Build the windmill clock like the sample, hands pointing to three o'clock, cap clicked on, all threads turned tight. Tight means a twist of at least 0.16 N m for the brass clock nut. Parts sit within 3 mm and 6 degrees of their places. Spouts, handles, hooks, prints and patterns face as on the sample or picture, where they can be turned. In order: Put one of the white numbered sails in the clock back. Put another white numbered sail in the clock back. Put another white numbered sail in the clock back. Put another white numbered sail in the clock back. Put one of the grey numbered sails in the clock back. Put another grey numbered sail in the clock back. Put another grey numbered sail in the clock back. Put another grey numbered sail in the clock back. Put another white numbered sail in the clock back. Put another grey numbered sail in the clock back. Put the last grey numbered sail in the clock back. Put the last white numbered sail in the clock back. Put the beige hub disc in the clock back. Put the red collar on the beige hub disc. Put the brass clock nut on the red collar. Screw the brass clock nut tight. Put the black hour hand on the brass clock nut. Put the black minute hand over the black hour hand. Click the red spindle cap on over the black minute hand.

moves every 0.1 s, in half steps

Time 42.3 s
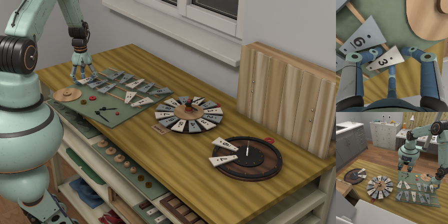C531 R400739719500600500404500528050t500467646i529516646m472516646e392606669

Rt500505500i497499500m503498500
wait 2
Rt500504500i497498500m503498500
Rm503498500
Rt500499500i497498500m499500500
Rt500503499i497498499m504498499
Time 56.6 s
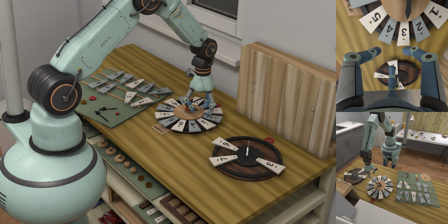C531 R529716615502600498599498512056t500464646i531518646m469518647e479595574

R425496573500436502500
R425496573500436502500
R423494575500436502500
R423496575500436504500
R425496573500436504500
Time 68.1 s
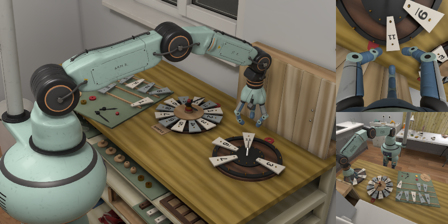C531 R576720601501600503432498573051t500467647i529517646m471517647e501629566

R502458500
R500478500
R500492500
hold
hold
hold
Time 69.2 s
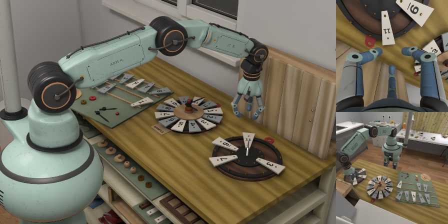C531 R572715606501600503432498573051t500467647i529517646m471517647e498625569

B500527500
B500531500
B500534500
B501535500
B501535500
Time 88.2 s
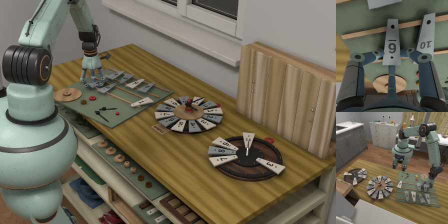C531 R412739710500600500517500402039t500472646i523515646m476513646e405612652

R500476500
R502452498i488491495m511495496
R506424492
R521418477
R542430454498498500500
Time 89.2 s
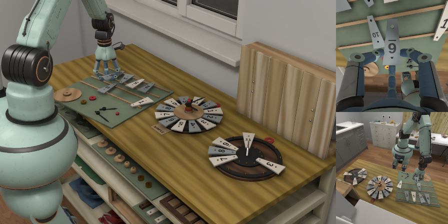C531 R434718685500600499520499402039t500472646i523514646m476514646e415589634

R571496419500498500500i488490494
R573496417498498500500
R573496417498498500500
R571496421498498500500
R571496419498498500500
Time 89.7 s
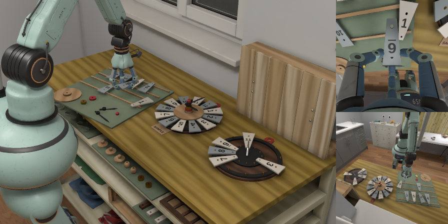C531 R453717662499600499521499402039t500472646i524514646m477514645e426583622

R571496419498498500500
R571496419498498500500
R571496419498498500500
R571496419498498500500
R571496419
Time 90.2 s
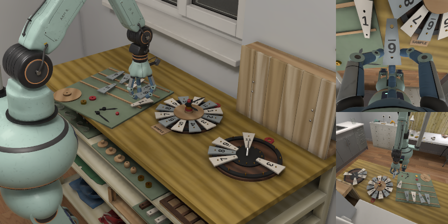C531 R473715640498600498523499403039t500472646i524514646m477514645e437581610

R571496419500496500500
R571496419
R571498419498498498500m510494496
R571498417
R571496417498498500500
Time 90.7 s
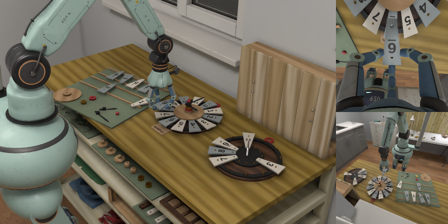C531 R492714617498600498525499403039t500472646i524514646m477513645e446581598

R571496419
R571496419498498500500
R571496419498498500500
R571496419498498500500
R569498419498498500500
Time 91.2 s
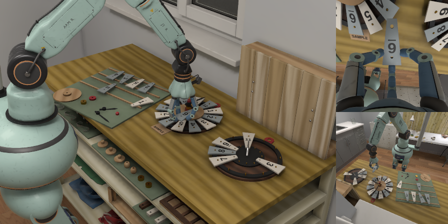C531 R512713595497600498527498404039t500472646i524514646m477513645e456586586

R571496419
R571496419498498498500
R569496419498496500500i489490494
R569496419
R571496417
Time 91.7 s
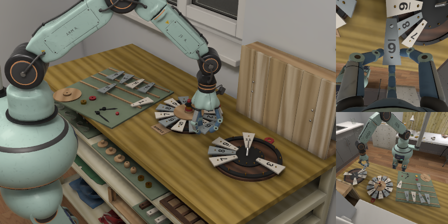C531 R531712572497600497529498404039t500472646i524513646m477513645e465594574

R571498419500498498500
R571498419
R567514425498498500500
R559542434498498500500t500511496m509494497
R542570452
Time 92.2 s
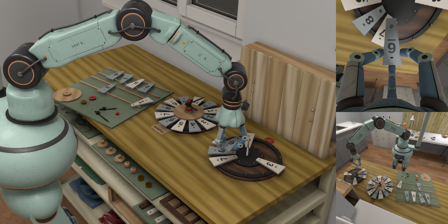C531 R547716553496600497531498405039t500472646i524513646m477513645e474611563

R521588477
R506582494
R500560500
R500532502
R500512502
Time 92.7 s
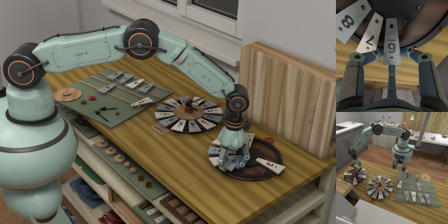C531 R550734550497600496531498405039t500472646i524513646m477513646e479624561

hold
R498500500
hold
hold
R500506498
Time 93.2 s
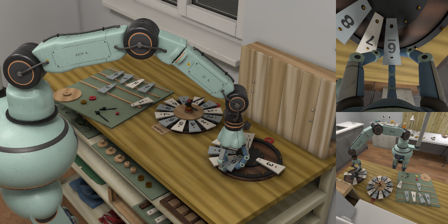C531 R550734550497600496531498405039t500472646i524513646m477513646e479624561

R498510498500500502500
R498510498
R500508500
R500508500
hold
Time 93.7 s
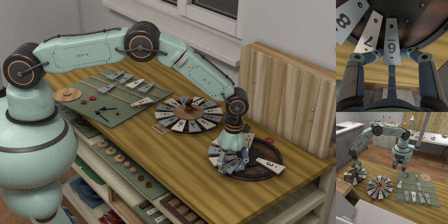C531 R549736550496600496531498405039t500472646i524513646m477513646e480626561

R500502500
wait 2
Rt500506498i494495498m504497498
Rt500501500i499500500m501500500
Rt500498500i502501500m498501500
Rt500496500i503502500m497502500
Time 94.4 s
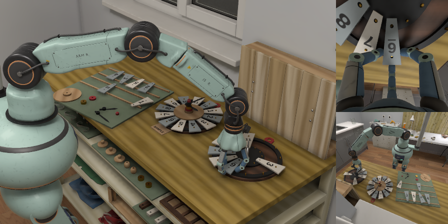C531 R549737550496600496531498405042t500470647i526514646m475514646e480626560

hold
hold
hold
hold
R500492500
R500478502
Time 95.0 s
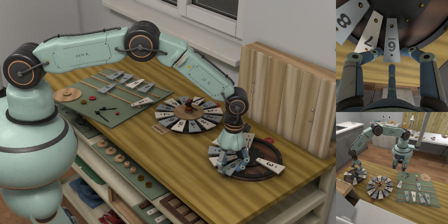C531 R549735550496600496531498405047t500467646i527515646m473515646e480626561

R489462514i501500500m499501500
R471450535i501501500m498501500
R452452556
R437470574502498500500t500499500
R431486581
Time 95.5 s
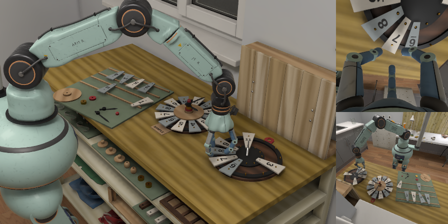C531 R538725563497600497532498405049t500467646i528516646m472516646e474609567

R431490581
R433492581
R433492581
R431492581502500500500
R431490581
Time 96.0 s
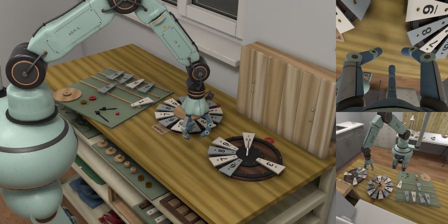C531 R519723586498600497532498405050t500467646i528516646m471516646e465596580

R431492581500498500500
R431492581
R431492581
R431492581502500500500
R431492581
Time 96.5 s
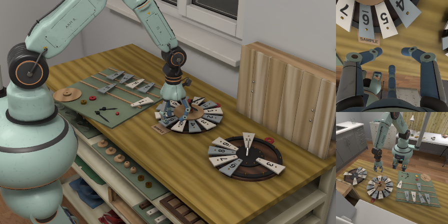C531 R502721606498600497533498406050t500467646i528516646m471516646e455588592

R433492581
R431492583502498502500
R431490581
R431490579502500500500
R431492581502500500500
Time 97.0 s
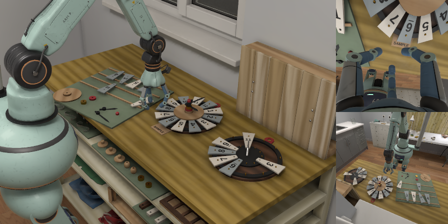C531 R482718631499600498533498406050t500467646i528516646m471516646e445583604

R433492581
R431492581502498500500
R431492579
R431492581
R431492581
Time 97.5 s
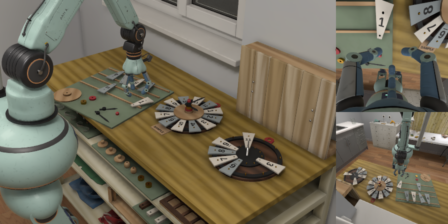C531 R465716651499600498534499406050t500467646i528516646m471516646e433582615

R431492581
R433492581502498500500
R431492581
R431492579
R431492581
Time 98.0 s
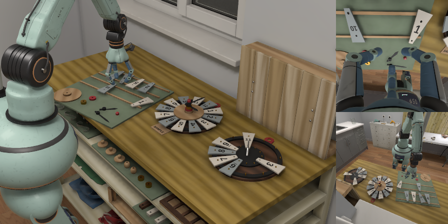C531 R444714675500600499535499406050t500467646i528516646m471516646e422584625

R431492583
R431494581502498500500
R435510576
R443538566
R460566546
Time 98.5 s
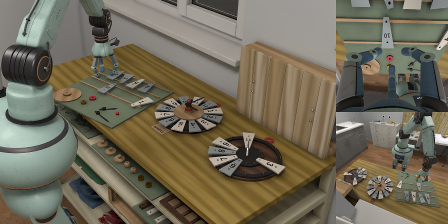C531 R428717694500600499536499407050t500467646i528516646m471516646e413591637

R481586523
R496580506
R500558500
R500532500
R500514498
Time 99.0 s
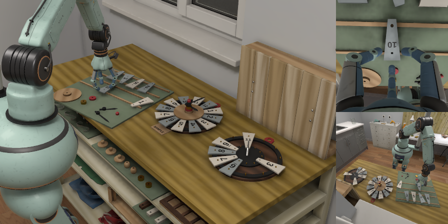C531 R426734697500600499536499407050t500466646i528516646m471516646e413603645

hold
hold
hold
R500510502
R500522502
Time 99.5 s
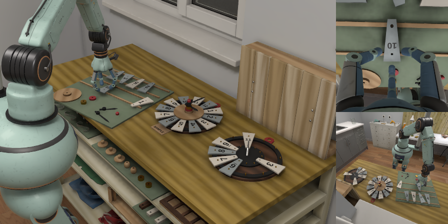C531 R426736697500600500536500407050t500466646i528516646m471516646e414604646

R500522500
R500514500
R500506500
R500502500
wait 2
Rt500504500i497498500m503498500
hold
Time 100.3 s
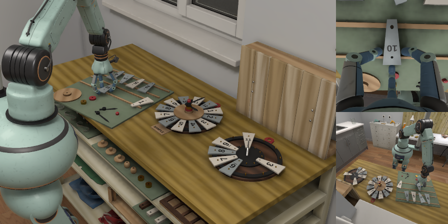C531 R426739697500600500536500407050t500467646i528516646m471516646e414607647

Rt500504500i497498500
Rt500504500i497498500m503498500
Ri497498500m503498500
Rt500503499i496498499m504498499
Rt500507498i491495497m509495497
Rt500510496i487492494m513493495
hold
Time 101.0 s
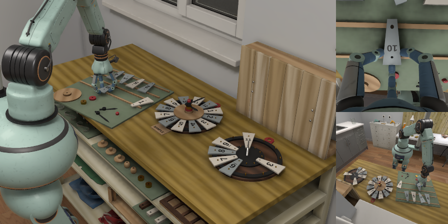C531 R426739697500600500536500407040t500472646i524514646m476514646e414607647

Rm511494495
R500492500
R500478500
R504452498500498500500m510494496
R508424494500494500500
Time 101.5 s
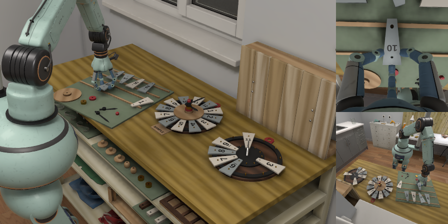C531 R426733697500600500536500407039t500472646i524514646m477513645e414603645

R525416483500478500500
R552432462500454500500
R574456447500436500500
R586478439500426500500
R589492437500422500500
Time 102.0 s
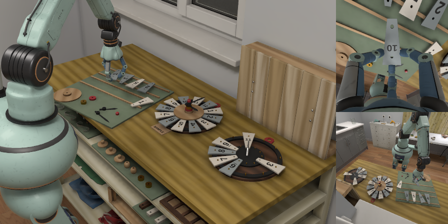C531 R441718686500600501574501433039t500472646i524514646m476513645e420590633

R589498437500422500500
R591496438500420498500
R589496435500420498500
R591496436500420498500
R591496436500420498500
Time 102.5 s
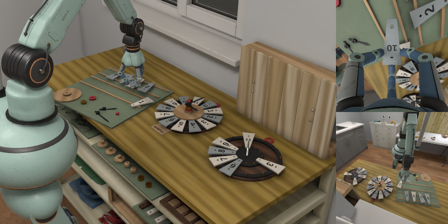C531 R465717669499600501600501500039t500472646i524514646m476513645e433588623

R591494436500418498500
R589494437500420498500i489492495m511495496
R589496437500420498500
R591496436500420498500
R591496436500420498500
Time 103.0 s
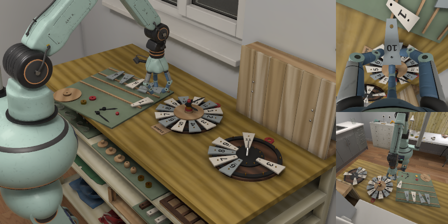C531 R490715651499600502573499569039t500472646i524514646m477513645e445589613

R589496435500420498500
R591496436500418498500
R589496437502420496500
R589496437502420496500
R589494435500420496500
